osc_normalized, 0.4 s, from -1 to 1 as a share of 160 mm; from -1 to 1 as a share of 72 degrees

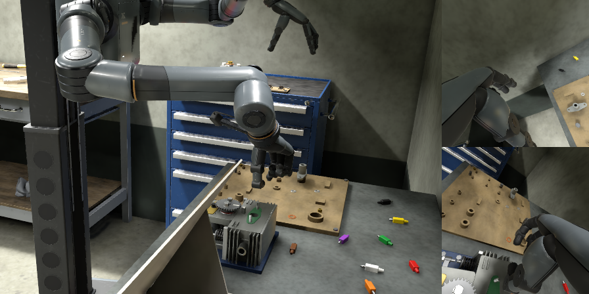R 554 -444 116, 0 -2 -100, 52 85 -1, 19, tips 18 22 107, 26 70 108, 6 44 75, -13 40 67. L 606 -13 363, 0 0 -100, -100 0 0, 96, tips 17 13 122, 29 -106 123, 6 -107 125, -18 -107 121. Base. Camera 523 -1417 522, -7 95 -32, 99 9 4

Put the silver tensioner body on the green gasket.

[0.178, 0.522, 0.005, 0.008, -0.001, -0.144, 0.61, 0.000, 0.000, 0.000, 0.000, 0.000, 0.000, 0.000, 0.000, 0.000, 0.000, 0.000, 0.000, 0.000, 0.000, 0.000, 0.000, 0.000, 0.000, -1.00, 0.000, 0.000, 0.000, 0.000, 0.000, 0.000, 0.000, 0.000, 0.000, 0.000, 0.000, 0.000, 0.000, 0.000, 0.000]
